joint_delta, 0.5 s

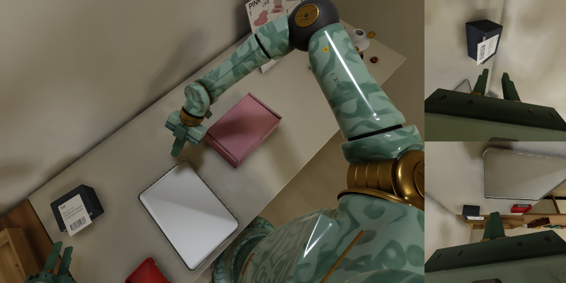R joints 114 40 -141 98 -25 31 75, 493 -142 189, 8 67 -74, -99 -2 -13, 0. L joints 61 58 -80 85 -33 18 10, 596 257 160, 65 -65 -40, 40 -16 90, 30. Torso joints 364. Base. Camera 252 -21 827, 24 -31 -92, -83 -55 -3

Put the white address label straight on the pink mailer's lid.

R500500500500500500500501 L403427583398513536394497 B500500500
